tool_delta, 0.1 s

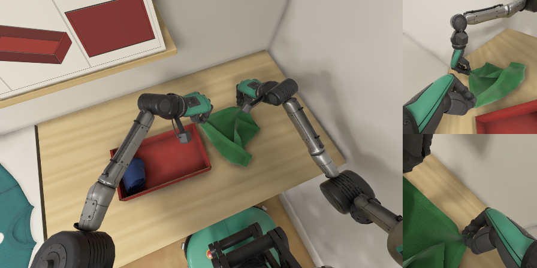R 155 623 389, -1 100 3, -51 -3 86, 0, tips 16 33 124, 25 46 124, 4 48 126, -13 47 122, -27 49 109. L 4 563 282, 9 100 4, -84 10 -53, 0, tips 13 -41 124, 22 -46 124, 5 -49 127, -12 -47 122, -28 -49 109. Base. Camera 676, 0 93 38, 100 0 0

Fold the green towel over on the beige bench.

R499500496499500500500t501525491i495489495m500492495r500500500l500500500 L500499498500500500501t504476490i498510496m500509496r500499500l500499500 B500500500
